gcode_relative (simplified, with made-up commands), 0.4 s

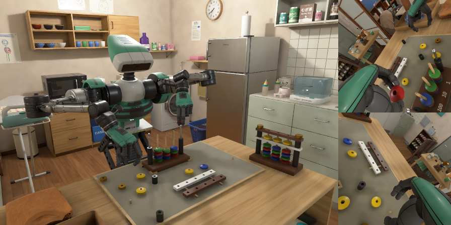R 548 -259 147, 0 0 -100, 86 50 0, 46, tips 15 16 124, 23 77 125, 7 77 126, -10 41 66, -21 39 59. L 461 55 215, 0 0 -100, -84 54 0, 31, tips 15 -24 124, 24 -69 125, 6 -70 125, -10 -42 56, -22 -42 51. Base. Camera 1298 -607 557, -78 56 -27, 59 81 -2

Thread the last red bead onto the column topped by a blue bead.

T1 G91 G1 X0.0 Y0.0 Z0.0 A0.0 B0.0 C0.0 S45.8
T2 G91 G1 X-16.0 Y-16.6 Z-23.6 A0.0 B0.0 C0.0 S15.8
